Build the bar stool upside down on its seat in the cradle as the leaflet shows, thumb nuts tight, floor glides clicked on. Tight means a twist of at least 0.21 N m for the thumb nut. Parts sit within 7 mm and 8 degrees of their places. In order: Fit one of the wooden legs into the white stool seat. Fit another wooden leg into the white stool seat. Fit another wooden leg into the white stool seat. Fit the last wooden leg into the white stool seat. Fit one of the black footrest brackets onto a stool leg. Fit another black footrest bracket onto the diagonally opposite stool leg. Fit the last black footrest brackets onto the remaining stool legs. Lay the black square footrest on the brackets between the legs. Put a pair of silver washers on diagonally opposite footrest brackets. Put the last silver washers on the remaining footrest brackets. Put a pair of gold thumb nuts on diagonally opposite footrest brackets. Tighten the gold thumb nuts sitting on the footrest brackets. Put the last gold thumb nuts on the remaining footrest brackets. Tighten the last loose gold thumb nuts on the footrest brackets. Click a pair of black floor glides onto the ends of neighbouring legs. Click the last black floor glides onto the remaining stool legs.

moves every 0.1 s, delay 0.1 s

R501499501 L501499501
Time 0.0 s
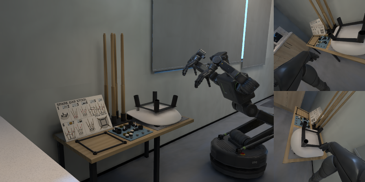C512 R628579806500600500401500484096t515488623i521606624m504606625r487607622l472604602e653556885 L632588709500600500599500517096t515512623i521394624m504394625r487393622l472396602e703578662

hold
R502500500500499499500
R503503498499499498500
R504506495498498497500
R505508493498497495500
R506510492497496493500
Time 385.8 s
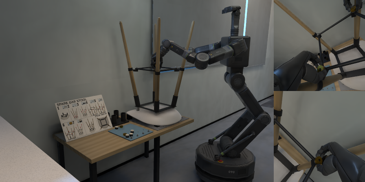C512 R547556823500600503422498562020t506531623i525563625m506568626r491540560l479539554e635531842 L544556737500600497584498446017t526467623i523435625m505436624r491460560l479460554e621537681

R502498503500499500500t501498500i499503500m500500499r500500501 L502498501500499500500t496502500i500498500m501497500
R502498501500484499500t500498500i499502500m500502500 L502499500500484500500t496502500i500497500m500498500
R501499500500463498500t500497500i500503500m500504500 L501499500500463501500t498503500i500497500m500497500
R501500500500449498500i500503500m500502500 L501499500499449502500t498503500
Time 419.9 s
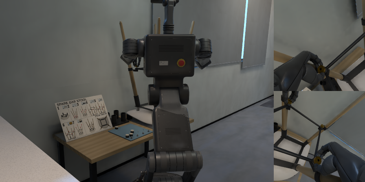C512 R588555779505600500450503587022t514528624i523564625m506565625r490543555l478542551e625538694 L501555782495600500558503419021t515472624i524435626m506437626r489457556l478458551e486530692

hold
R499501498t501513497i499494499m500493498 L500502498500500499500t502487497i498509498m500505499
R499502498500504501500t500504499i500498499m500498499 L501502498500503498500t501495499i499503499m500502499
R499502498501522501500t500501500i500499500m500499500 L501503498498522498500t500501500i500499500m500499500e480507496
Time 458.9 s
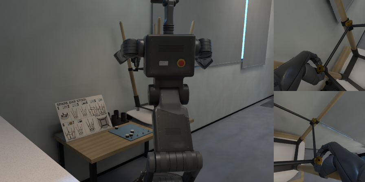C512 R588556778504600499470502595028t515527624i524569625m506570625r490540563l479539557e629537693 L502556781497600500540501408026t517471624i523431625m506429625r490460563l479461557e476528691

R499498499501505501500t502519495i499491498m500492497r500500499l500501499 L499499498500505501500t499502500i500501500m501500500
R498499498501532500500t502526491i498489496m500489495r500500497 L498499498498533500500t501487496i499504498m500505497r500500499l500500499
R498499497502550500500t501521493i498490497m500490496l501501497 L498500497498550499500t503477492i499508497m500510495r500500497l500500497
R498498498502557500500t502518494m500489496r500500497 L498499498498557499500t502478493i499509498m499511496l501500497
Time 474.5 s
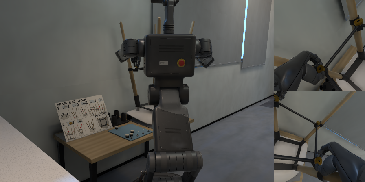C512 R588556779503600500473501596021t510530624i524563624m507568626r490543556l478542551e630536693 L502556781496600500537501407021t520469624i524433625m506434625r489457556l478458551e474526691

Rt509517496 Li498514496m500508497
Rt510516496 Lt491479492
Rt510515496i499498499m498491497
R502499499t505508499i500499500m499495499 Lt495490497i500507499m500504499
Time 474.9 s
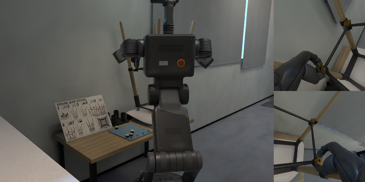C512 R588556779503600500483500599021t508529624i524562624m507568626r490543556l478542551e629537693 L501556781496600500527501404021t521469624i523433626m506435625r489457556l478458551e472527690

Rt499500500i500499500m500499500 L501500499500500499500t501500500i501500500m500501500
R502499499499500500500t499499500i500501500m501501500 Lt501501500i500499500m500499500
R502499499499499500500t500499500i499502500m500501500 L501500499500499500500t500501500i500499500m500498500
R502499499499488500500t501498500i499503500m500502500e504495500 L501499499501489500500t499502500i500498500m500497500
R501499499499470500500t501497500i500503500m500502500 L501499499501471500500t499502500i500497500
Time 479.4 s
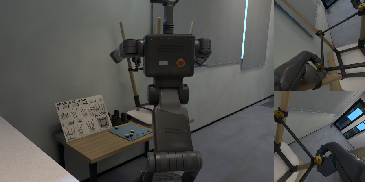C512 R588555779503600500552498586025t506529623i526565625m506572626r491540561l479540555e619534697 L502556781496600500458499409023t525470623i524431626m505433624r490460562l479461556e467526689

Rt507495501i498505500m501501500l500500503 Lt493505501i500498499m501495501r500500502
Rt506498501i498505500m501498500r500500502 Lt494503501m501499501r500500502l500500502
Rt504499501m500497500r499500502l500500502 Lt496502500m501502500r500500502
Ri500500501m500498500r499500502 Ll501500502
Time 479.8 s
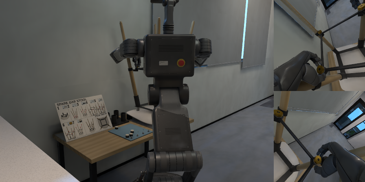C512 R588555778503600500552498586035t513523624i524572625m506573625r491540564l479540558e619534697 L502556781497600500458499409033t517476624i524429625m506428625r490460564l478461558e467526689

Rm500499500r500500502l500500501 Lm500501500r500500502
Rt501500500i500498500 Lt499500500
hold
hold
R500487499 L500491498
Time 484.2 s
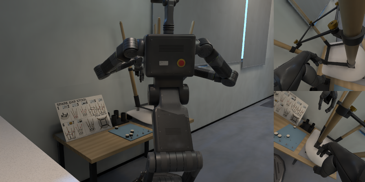C512 R572601701496600493434503575038t514521625i524573625m506573625r490540566l479540559e658563650 L509579730502600508485509402038t515480624i524427625m506427625r490460566l479461560e439553659

B483544561
B481548566
L502499499 B481549567
B483545561
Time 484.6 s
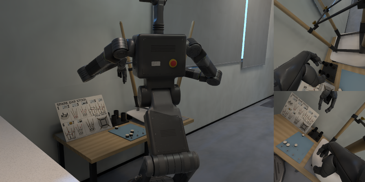C512 R538601695498600492422503563038t514521625i524573625m506573625r490540566l479540559e633563659 L471580713501600509502509400038t515480624i524427625m506427625r490460566l479461560e415553630

B485538552
B489527539
B495514520
hold
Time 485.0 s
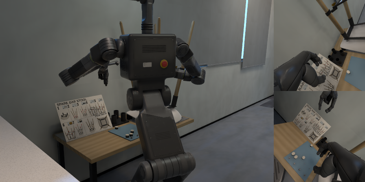C512 R510601684499600492413503550038t515521625i524573625m506573625r490540566l479540559e609563664 L441579691500600509517509402038t515480624i524427625m506427625r490460566l479461560e399553603

hold
hold
hold
hold
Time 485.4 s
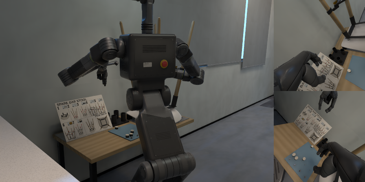C512 R510601684499600492413503549038t514521625i524573625m506573625r490540566l479540559e608563664 L441579691500600509518509402038t515480624i524427625m506427625r490460566l479461560e398553601

hold
hold
hold
hold
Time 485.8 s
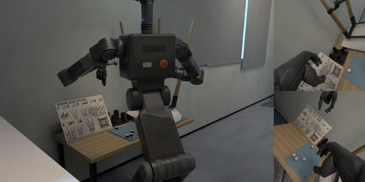C512 R509601684499600492413503549038t515521625i524573625m506573625r490540566l479540559e608563664 L439579691500600509518509402038t515480624i524427625m506427625r490460566l479461560e398553601

R500501500 L500501500e502505500
R500507499e499509499 L500507499e505516500
R500515499e499518498 L500515499e507527500
R500522499e499525498 L500522499e507534500
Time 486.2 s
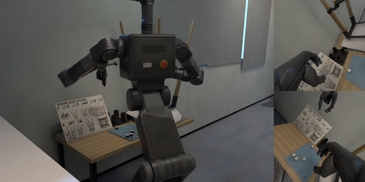C512 R509602684499600492413503549038t514521625i524573625m506573625r490540566l479540559e608564664 L440581691500600509518509402038t515480624i524427625m506427625r490460566l479461560e399555601

R500527500500500500500e499527498 L500527500e507537499
R500526500e499526499 L500527500e506535500
R500523500e500525500 L500524500e505532501
R500522499e500525500 L500523500500500500500e504531502
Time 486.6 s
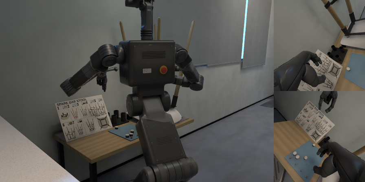C512 R509613684499600492413503549038t515521625i524573625m506573625r490540566l479540559e607574663 L440591691500600509518509402038t515480624i524427625m506427625r490460566l479461560e402570600

R500522499e499525501 L500523499e503531502
R500521499e499525502 L500521499e503530503
R500521500e499525502 L500520500e503531503
R500521500e499525502 L500521500e503531504
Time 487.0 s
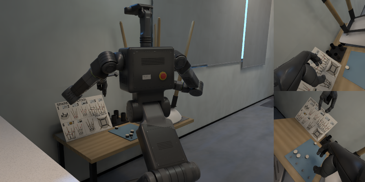C512 R509622684499600492413503549038t514521625i524573625m506573625r490540566l479540559e607585664 L440601691500600509518509402038t515480624i524427625m506427625r490460566l479461560e403582601

R500521500e499526502 L500522500e504532504
R500520500e499526502 L500521499e504533504
R500517500e499526503 L500516499e504532506
R500509500e499519503 L500508499e504525507
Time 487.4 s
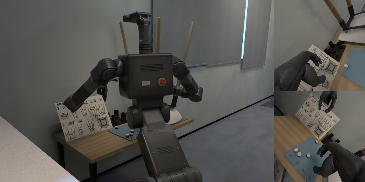C512 R509631684499600492413503549038t515521625i524573625m506573625r490540566l479540559e607595664 L440610691500600509518509402038t515480624i524427625m506427625r490460566l479461560e404596602

L500501500e504514505
L500497500
R500499499
hold
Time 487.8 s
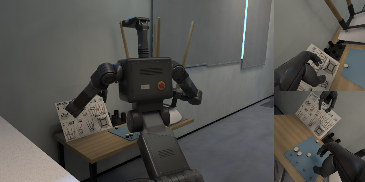C512 R509633684499600492413503549038t515521625i524573625m506573625r490540566l479540559e607600665 L440611691500600509518509402038t515480624i524427625m506427625r490460566l479461560e406602604

hold
R491504504500495500500 L509509497500498500500
R482508509501490500500 L519517494501496500500
R473511515501486500500 L529525491501494501500
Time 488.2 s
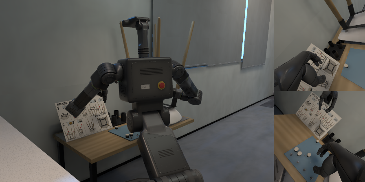C512 R508634684499600492412503547038t514521625i524573625m506573625r490540566l479540559e606600666 L441613691500600509519509402038t515480624i524427625m506427625r490460566l479461560e406603604

R469513517501484500500 L533528489501493501500
R465515519501482500500 L536531488501492501500
R464516518502481500500 L537532487501492501500
R464515518502482501500 L536531487502492501500
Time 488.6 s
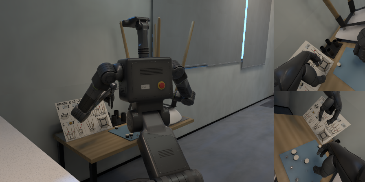C512 R496640691502600493404503526038t515521625i524573625m506573625r490540566l479540559e594603673 L453624686498599510528510405038t515480624i524427625m506427625r490460566l479461560e416611602

R464514517501482501500 L537531486502492501500
R465513517502482501500 L537530485502492501500
R466512516502482501500 L537529485501492501500
R466512515502482501500 L537528484501492501500e531512492
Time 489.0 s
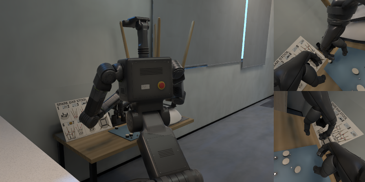C512 R481646699502600496400502501038t515521625i524573625m506573625r490540566l479540559e578603681 L468637681495599512539513409038t515480624i524427625m506427625r490460566l479461560e429619598

R466511515502482502500 L537529484502492501500e532511492
R467513515502482502500 L535530484502492501500e531510490
R469517514502483502500 L533532485502492501500e531509490
R475521511502486502500 L524530489501494501500e522505492
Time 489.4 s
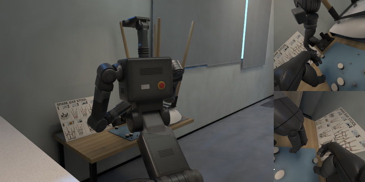C512 R467651706502600498403501475038t515521625i524573625m506573625r490540566l479540559e560601685 L483649675492599514549516414038t515480624i524427625m506427625r490460566l479461560e442624595

R483523508502490501500 L515527493501497500500
R491516504 L507516496500499500500
hold
hold
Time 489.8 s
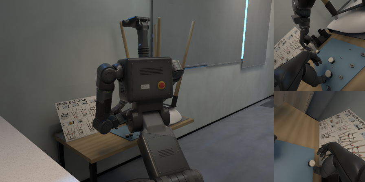C512 R459660709500600500408500461038t515521625i524573625m506573625r490540566l479540559e546599684 L490660672491599514554517417038t515480624i524427625m506427625r490460566l479461560e449625592

hold
hold
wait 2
R500500500
hold
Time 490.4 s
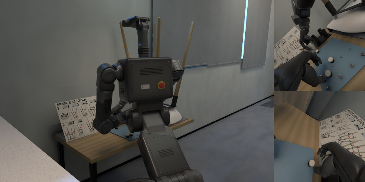C512 R459660709500600500408500461038t515521625i524573625m506573625r490540566l479540559e546599684 L490660672491599514554517417038t515480624i524427625m506427625r490460566l479461560e449625592

R499499500
hold
hold
hold
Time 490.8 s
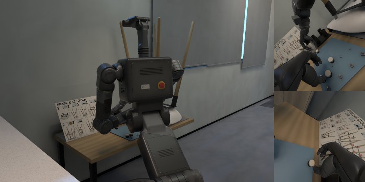C512 R459660710500600500408500461038t515521625i524573625m506573625r490540566l479540559e546599684 L490660672491599514554517417038t515480624i524427625m506427625r490460566l479461560e449625592

R501509500 L500510500
R501519500 L501519500
R501525499 L501525500
R500523499 L501523500
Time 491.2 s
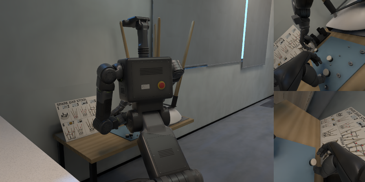C512 R459665710500600500408500461038t515521625i524573625m506573625r490540566l479540559e544600683 L490665672490599514554517417038t515480624i524427625m506427625r490460566l479461560e449626591

R500520499 L500520500
R500515499 L500515499
R500507499 L500507499
hold
